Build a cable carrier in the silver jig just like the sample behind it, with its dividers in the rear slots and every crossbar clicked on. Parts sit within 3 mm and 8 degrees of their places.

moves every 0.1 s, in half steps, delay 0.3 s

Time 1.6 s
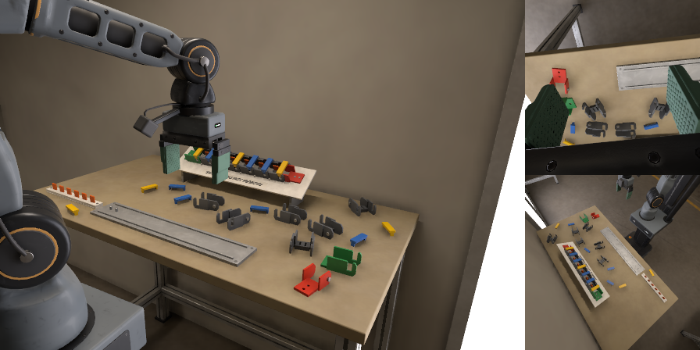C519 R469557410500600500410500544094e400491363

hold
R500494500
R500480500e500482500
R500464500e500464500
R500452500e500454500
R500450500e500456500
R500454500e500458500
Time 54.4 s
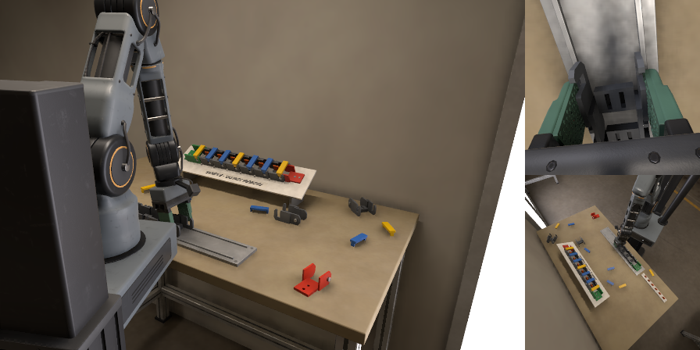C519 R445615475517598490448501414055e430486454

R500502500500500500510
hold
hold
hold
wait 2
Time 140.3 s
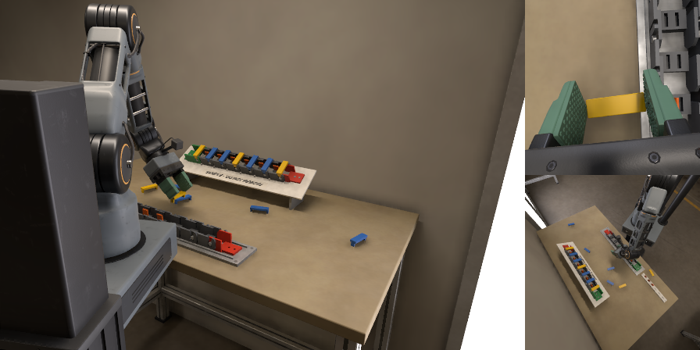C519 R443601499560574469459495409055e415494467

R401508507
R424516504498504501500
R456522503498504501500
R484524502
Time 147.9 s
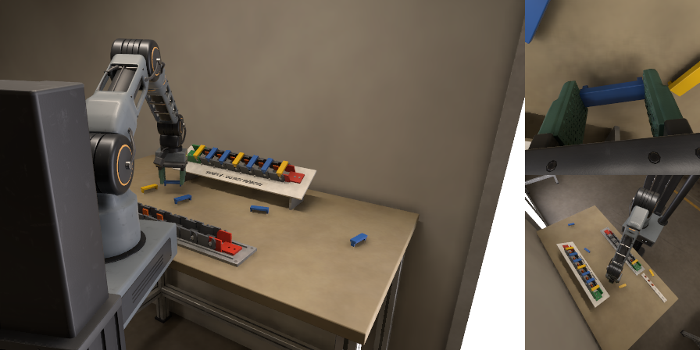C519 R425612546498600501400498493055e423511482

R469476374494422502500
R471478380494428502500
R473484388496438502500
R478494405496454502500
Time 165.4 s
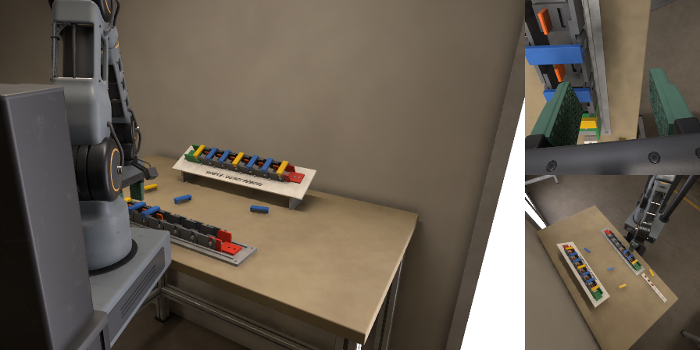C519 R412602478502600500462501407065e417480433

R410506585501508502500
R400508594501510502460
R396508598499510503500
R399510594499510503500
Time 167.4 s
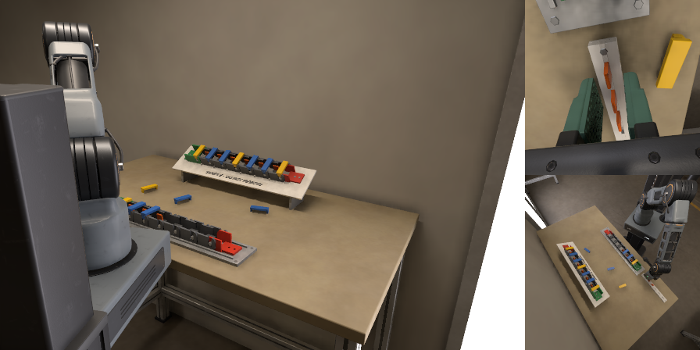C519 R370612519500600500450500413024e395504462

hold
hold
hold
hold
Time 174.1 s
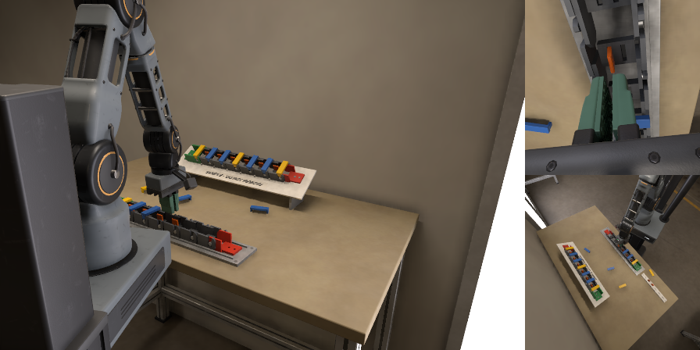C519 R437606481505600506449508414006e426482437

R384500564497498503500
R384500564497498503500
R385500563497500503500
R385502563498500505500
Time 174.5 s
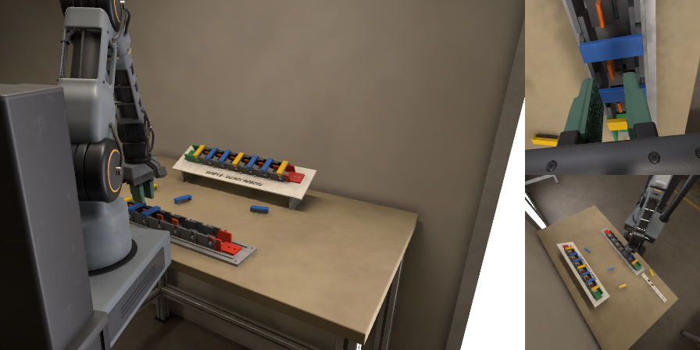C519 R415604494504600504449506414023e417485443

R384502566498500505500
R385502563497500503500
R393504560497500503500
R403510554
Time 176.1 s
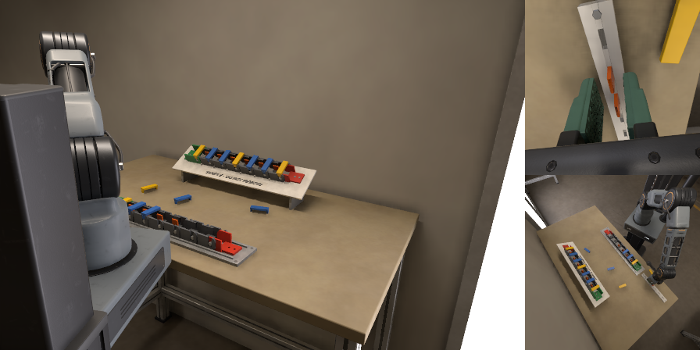C519 R362612523500600500449500414023e391509464

hold
hold
hold
hold
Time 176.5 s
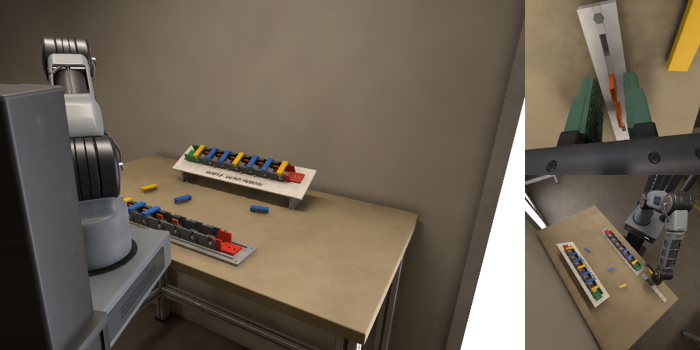C519 R362616524500600500450500413023e391511465

hold
hold
hold
R500496500
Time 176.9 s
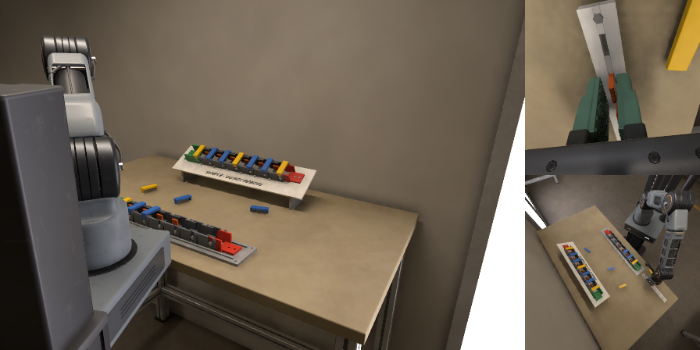C519 R362616524499600500450500414008e391511465

R500474500
R503446497
R521426487
R546426474503500501500
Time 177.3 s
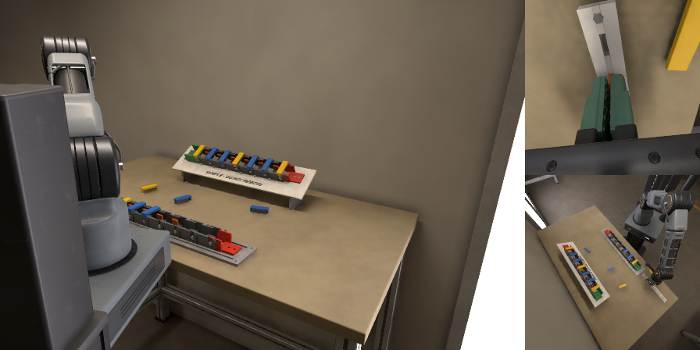C519 R362616524499600500450500414003e391511465

R577446457
R603472442503500503500
R616492436505500502500
R619498433505500502500
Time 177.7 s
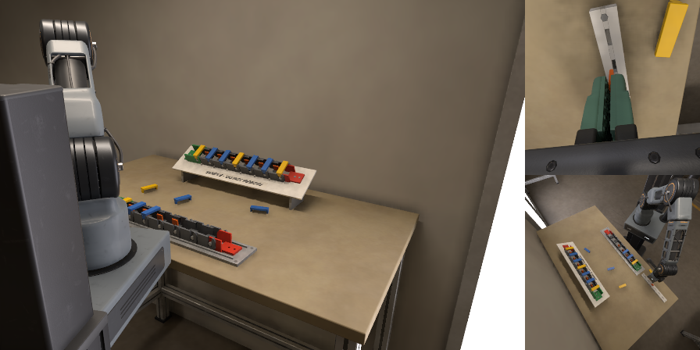C519 R367602521499600501450501414003e395501459

R619500431505500502500
R617502434506500504500
R617502434506500504500
R619502433505500502500
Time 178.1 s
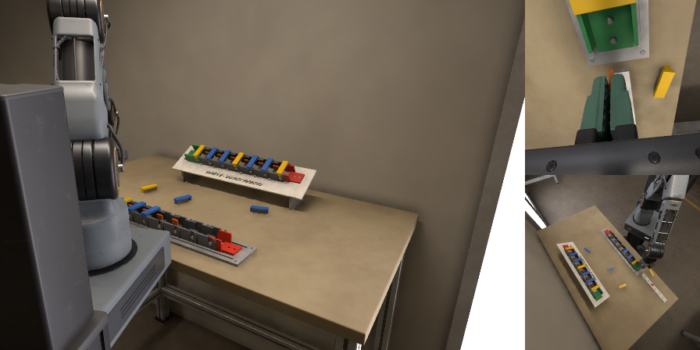C519 R386599510497600505450502414003e408489448

R619500433507500501500
R618500435507498501500
R618502435505498502500
R618504435505500502500
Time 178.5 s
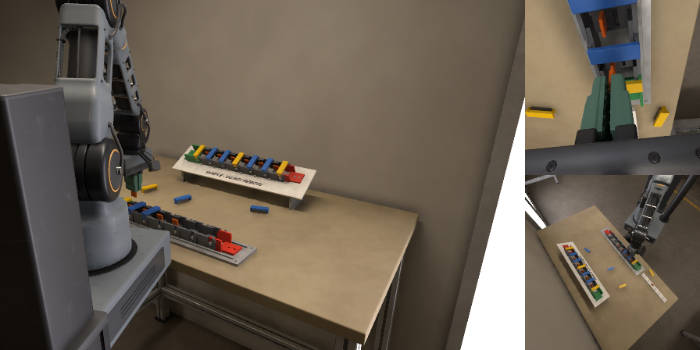C519 R414599494493599510450505414003e419482437

R613510438505500502500
R602520442503500501500
R574538458501500502500
R546550476
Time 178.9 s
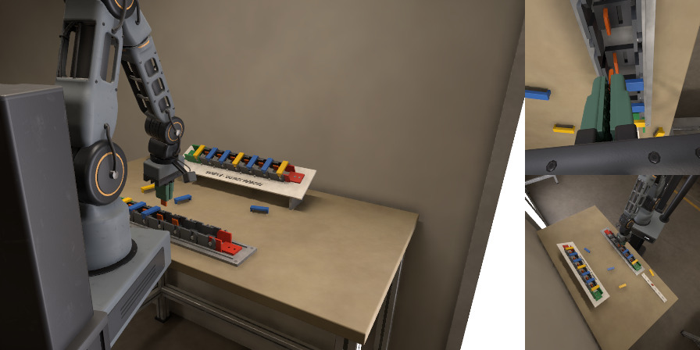C519 R438599480491598515450508414003e427479428

R522546491502500499500
R507534497
R500518500
hold
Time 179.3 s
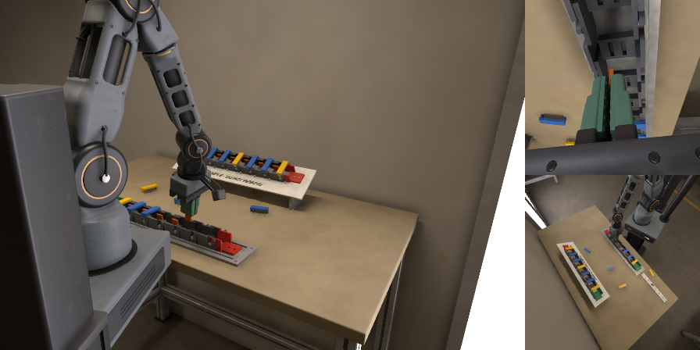C519 R453604471489598517450509414003e437481431

hold
hold
R500502500
R500506500497502499500
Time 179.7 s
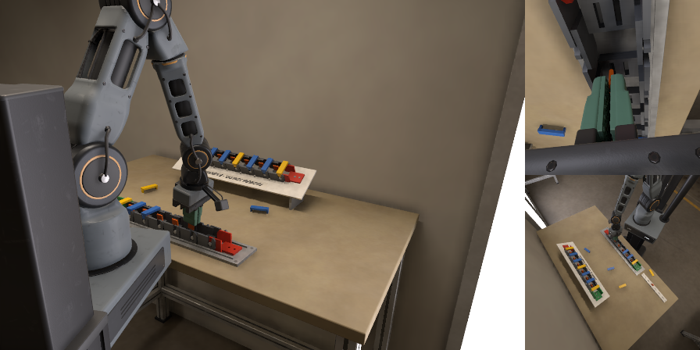C519 R455610471489598517450510414003e440484434

R502508499
R502508499
R504506498
R505504496
R503502497499500498500
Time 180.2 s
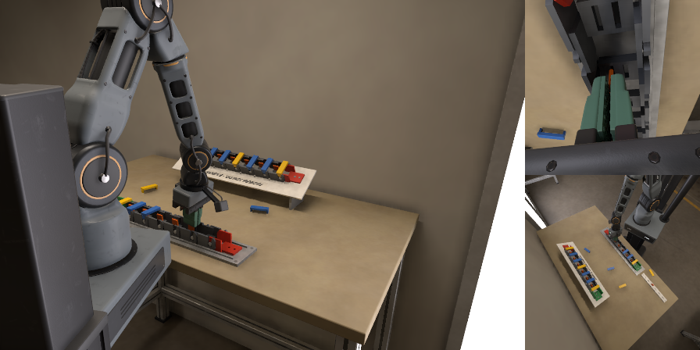C519 R455611471490598516449509414003e440484435

R502504499498500496500
R498504501494500492500
R496506502490502487500
R494506502487502484500
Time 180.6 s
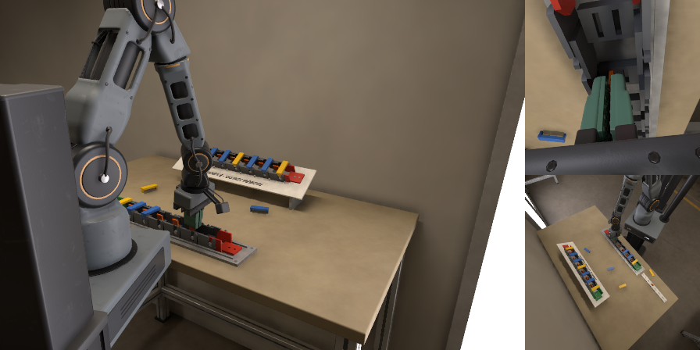C519 R456612470491598516449509414003e441485436

R494508502488502486500
R497506503491502489500
R499504503495502493500
hold
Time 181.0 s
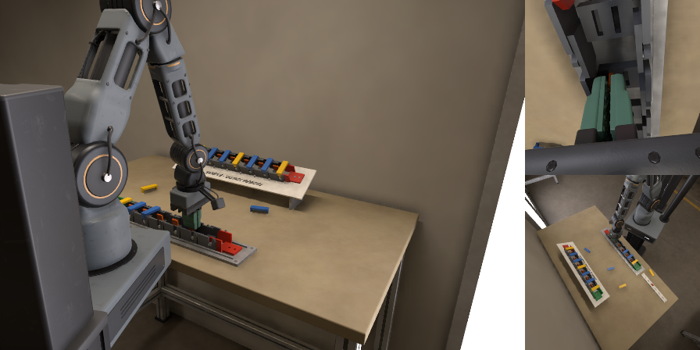C519 R455613471500600509450508414003e439485438

hold
R500500500
hold
hold
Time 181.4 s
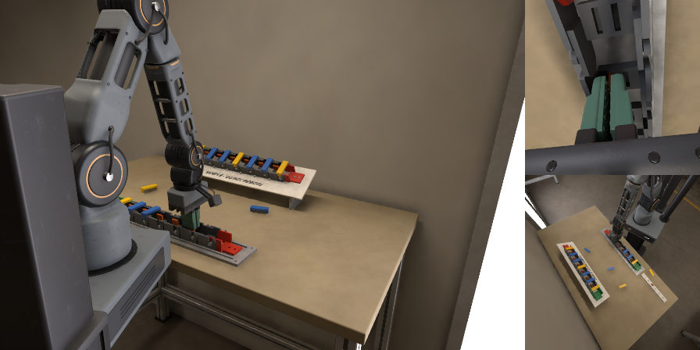C519 R455614471504600506449507414003e437485440

hold
hold
R500500500500500500510
R500500500500500500505
hold
R500502500
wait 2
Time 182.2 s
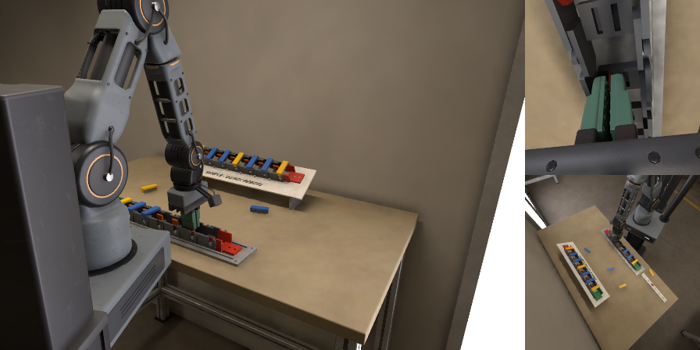C519 R455614471504600506449507414003e437485440

hold
hold
hold
hold
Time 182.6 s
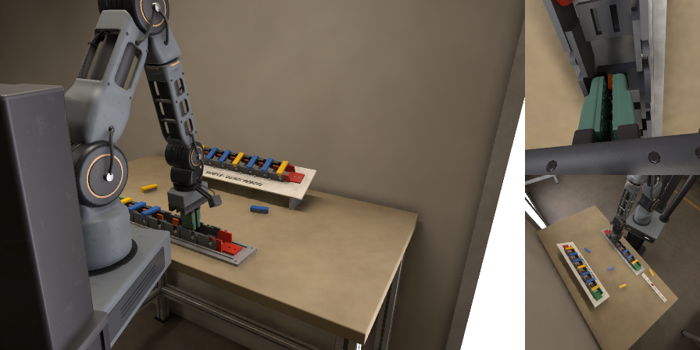C519 R455614471504600506449507414006e437485440

R500492500
R500484500
R499478498
R494474502500500500517
R472468516
R442466533
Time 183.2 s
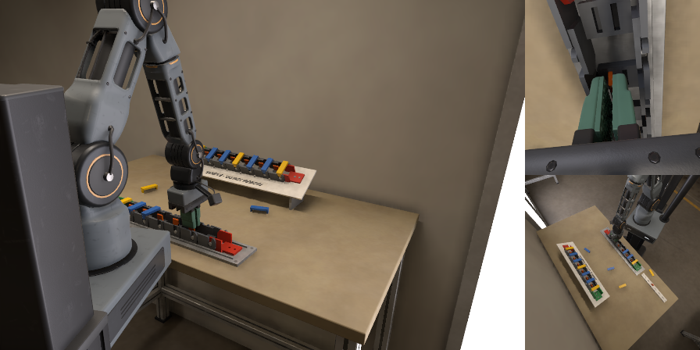C519 R455612471504600506449507414006e436484438

R411476550
R390490563498500501500
R379498568497500503500
R377500569
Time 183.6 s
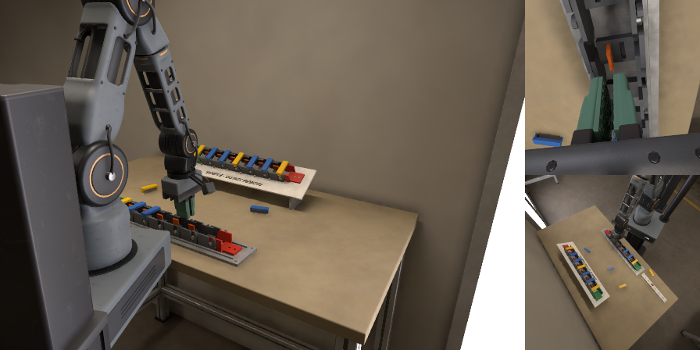C519 R449606474504600506449507414012e431481434

R377500569499500503500
R375502570497500503500
R375502570
R375500570498500505500
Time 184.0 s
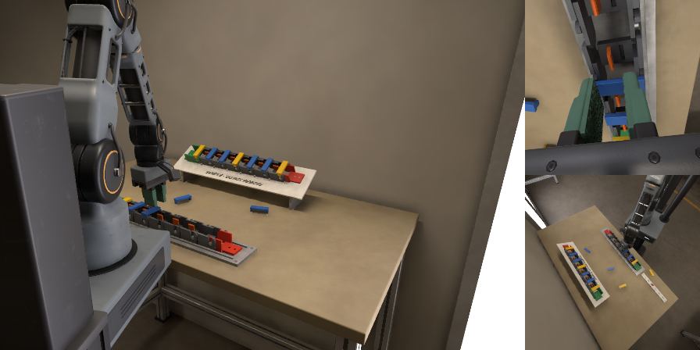C519 R425604488504600504449506414023e421483440

R377500569
R379500568497498503500
R377502569497498503500
R377502569
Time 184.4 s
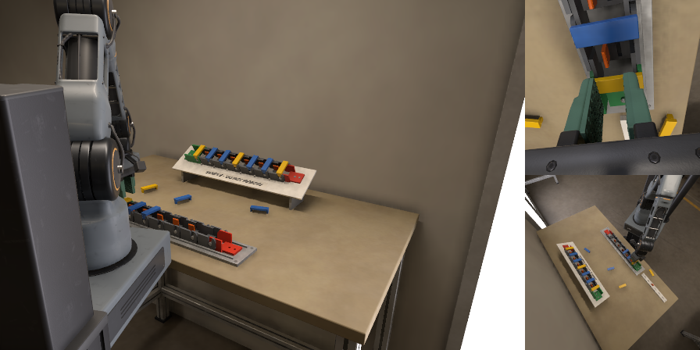C519 R399604502503600503449504414023e410489449

R383504566
R392508563499500503500
R412520550
R437530537
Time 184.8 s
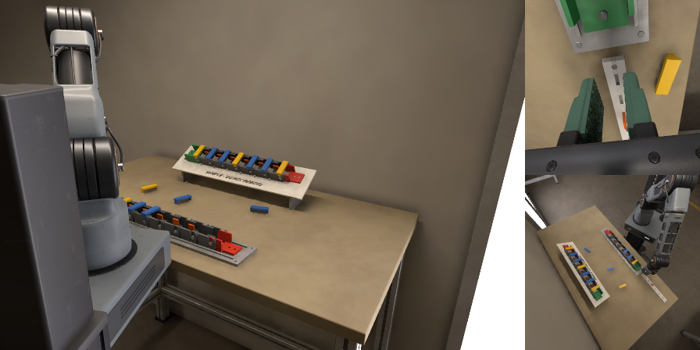C519 R377604515502600501450501414023e398499457

R465534521
R489530509
R498520501
R500508500501500502500
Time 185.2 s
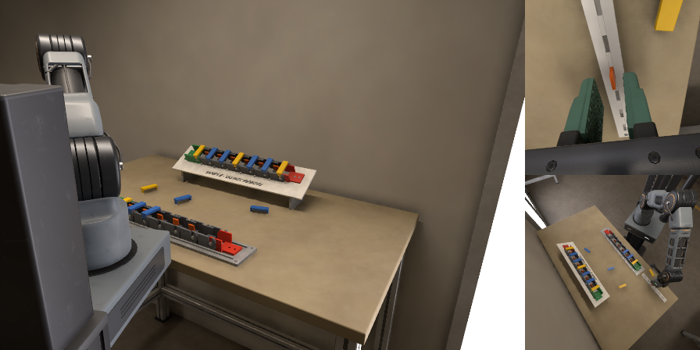C519 R356608527501600500450500413023e388512464

hold
hold
hold
R503514501
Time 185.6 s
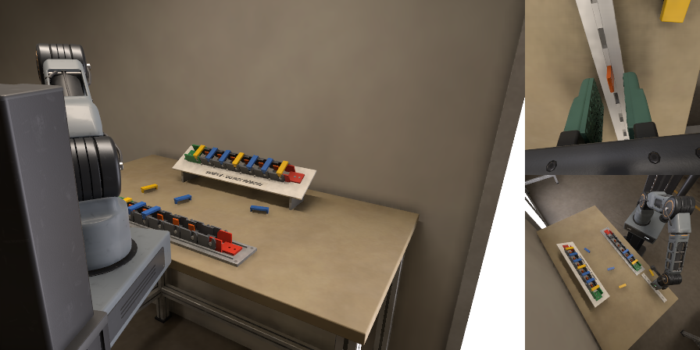C519 R354612528500600500450500414023e387515466

R503526503501502502477
R503522503
hold
hold
hold
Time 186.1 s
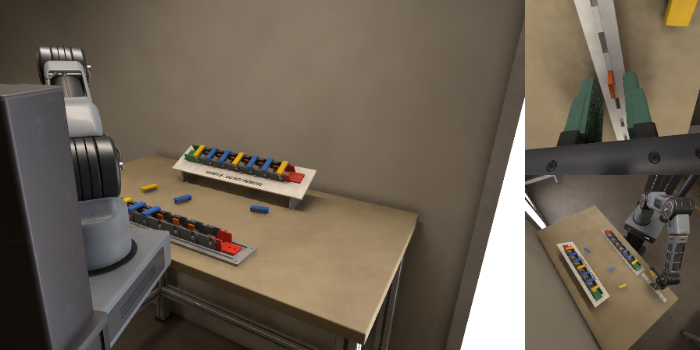C519 R354615528500600500449500414023e387516467

hold
hold
hold
R500496500
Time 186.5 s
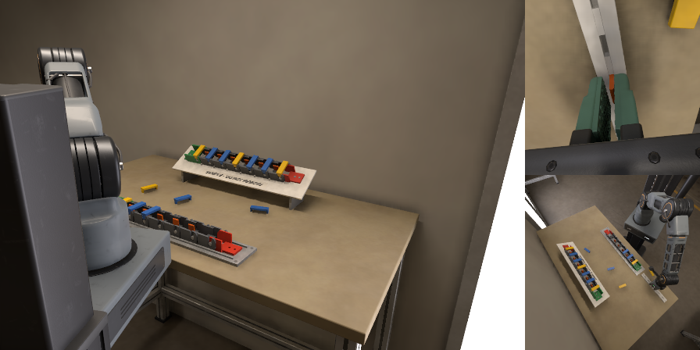C519 R354616529499600501449500414009e387517467

R500472500
R504446498
R520426492
R544426481
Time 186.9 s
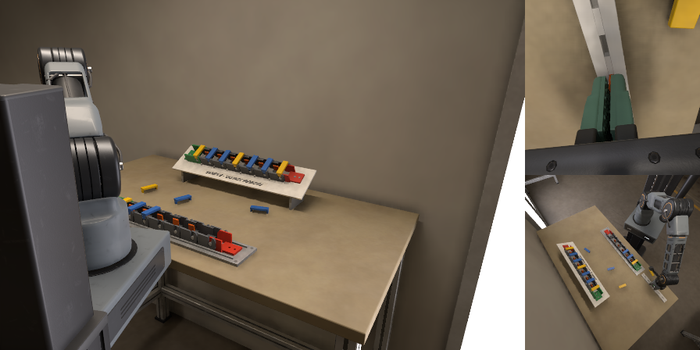C519 R354616529499600500449500414003e387517467

R580446469503500501500
R606474458503498503500
R619492448503498503500
R620498445504500500500
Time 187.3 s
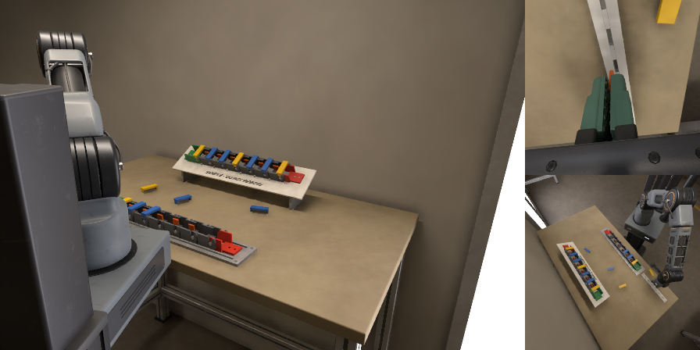C519 R359602527499600501449500414003e391507462

R619500444504500500500
R619500442505500502500
R618500440503500503500
R619502437503500503500
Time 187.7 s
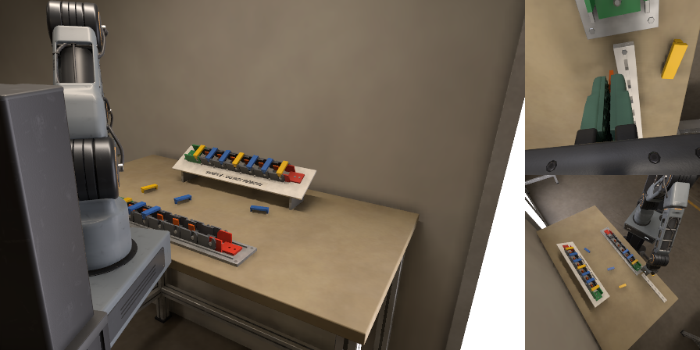C519 R382599517497600504450502414003e404493453

R616502436505500502500
R616502434505500502500
R612500431505500502500
R612500431505498502500
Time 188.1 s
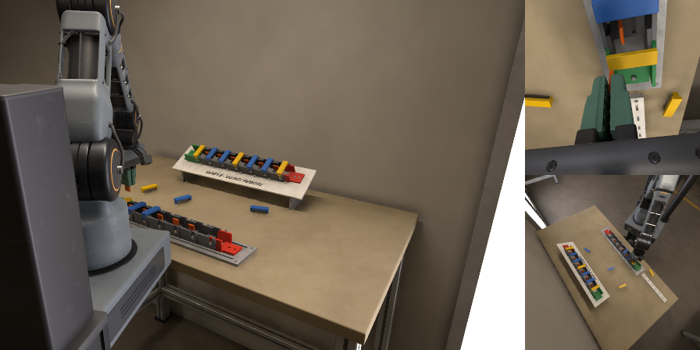C519 R406599504494600508449504414003e415485444

R611500430504498500500
R613502427504500500500
R610502426503500501500
R607502425503500501500
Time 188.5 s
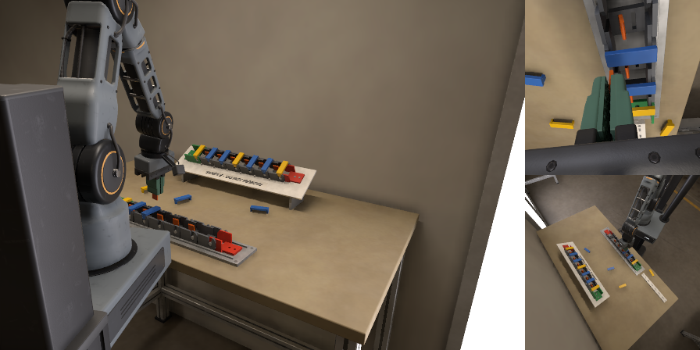C519 R427599491492599511449506414003e425481434

R603510429503500501500
R590522436503500501500
R564538456
R539550473502500499500
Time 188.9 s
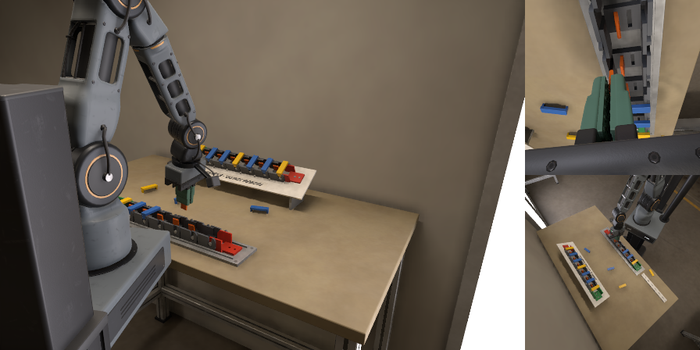C519 R452599474490598515450508414003e432479426

R519546488
R507532497
R502516499
hold
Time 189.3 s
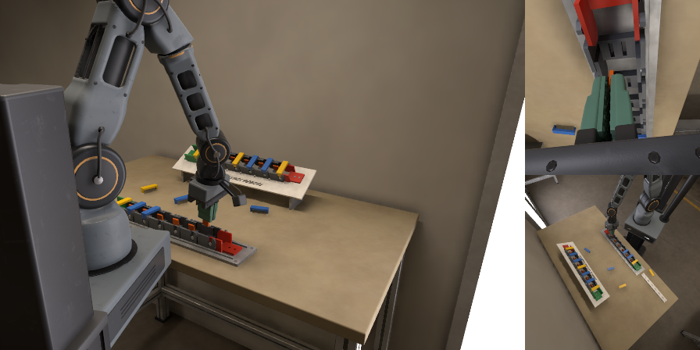C519 R466604464489598517450509414003e442482428

R500500500
hold
hold
hold
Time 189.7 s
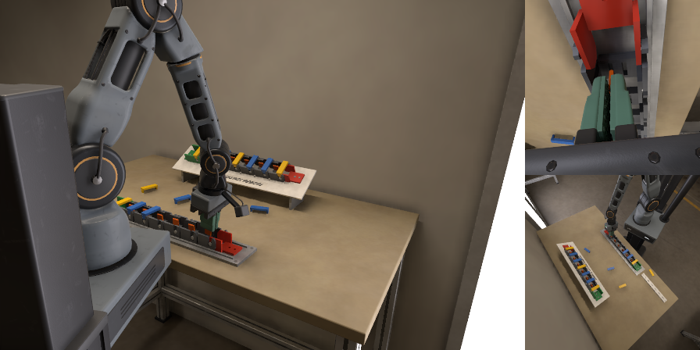C519 R467610463490598517450510414003e446484431

R501502502
R501508502497502499500
R501510502
R501510502
R503506501
R506504498
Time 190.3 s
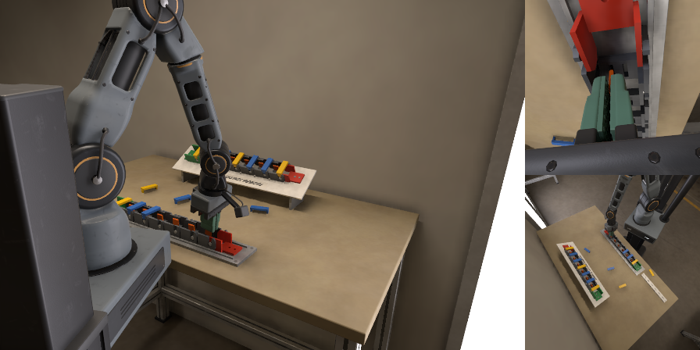C519 R467611463490598517449509414003e446484431

R507502497499500498500
R504502498498500496500
R498504501494500492500
R496506502490502487500
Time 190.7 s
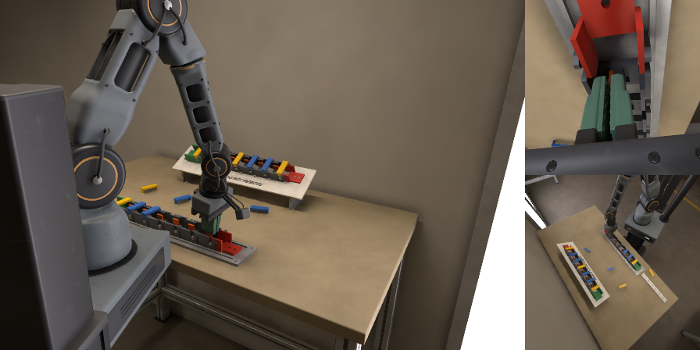C519 R468612463490598516449509414003e447485432

R494506502488502486500
R494506502488502486500
R496506502490502487500
R499504503
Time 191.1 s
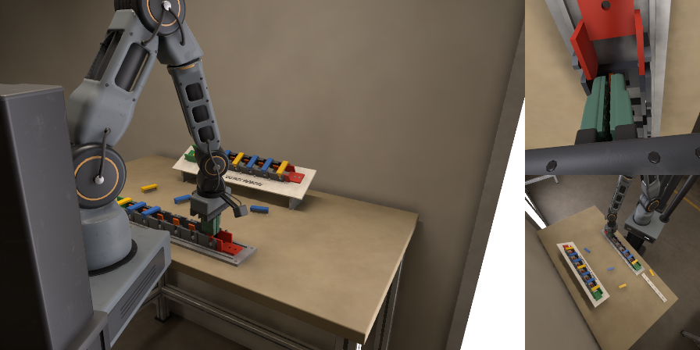C519 R468613464497599511449508414003e446485434

hold
R500504500500500500500
hold
hold
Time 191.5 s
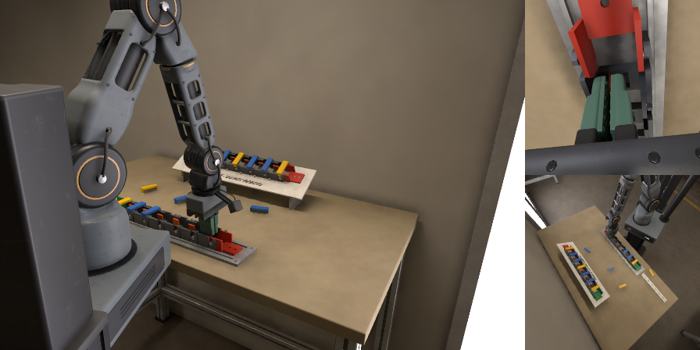C519 R467614464504600506449507414003e444486436

R500500500
hold
hold
hold
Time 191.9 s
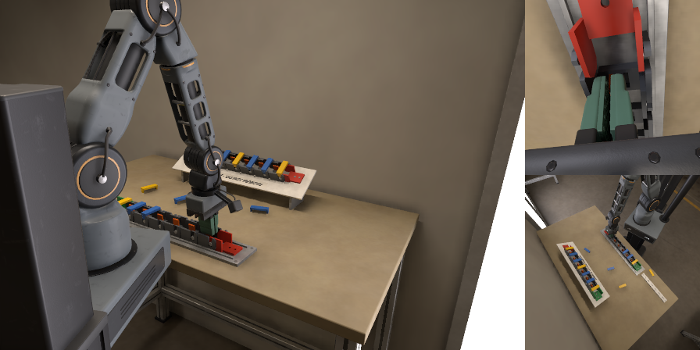C519 R467614464504600506449508414003e444486436

R500500500500500500510
R500500500500500500505
hold
R500502500
hold
R500502500
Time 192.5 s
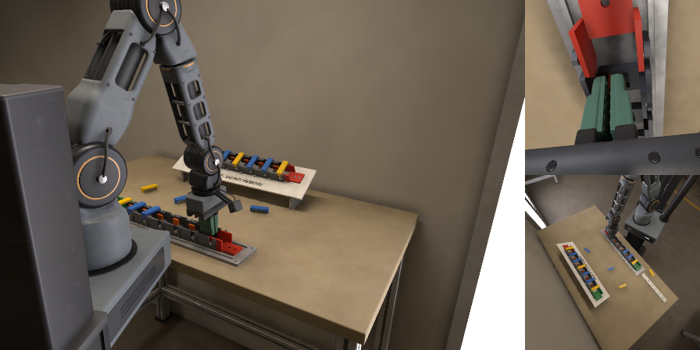C519 R467614464505600506449507414003e444486436

hold
hold
hold
hold
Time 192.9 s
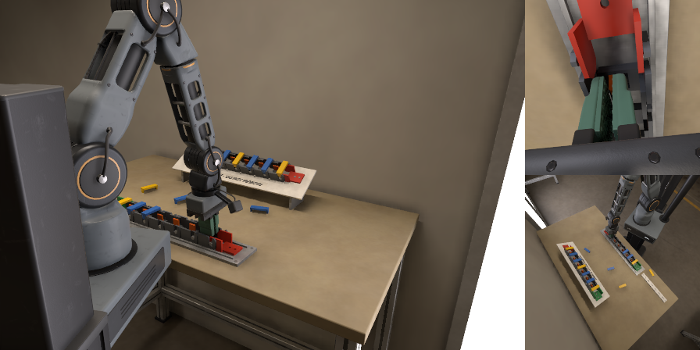C519 R467614464504600506449507414006e444486436

hold
R500492500
R500484500
R500476500
R498472505500500500540
R484462524500502500540
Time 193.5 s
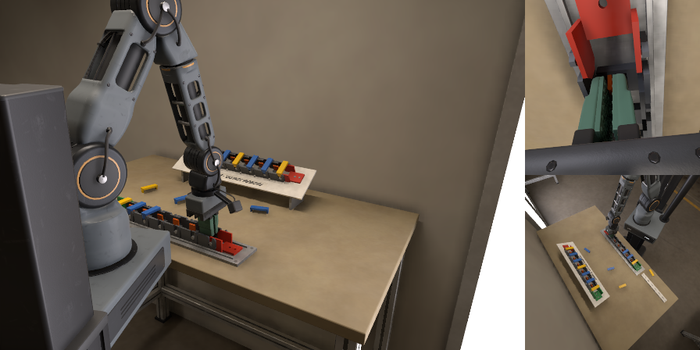C519 R467614464504600506449507414006e444485436

R467456546500504500540
R445468577498506501540
R431486598499506503540
R423498610497508503540
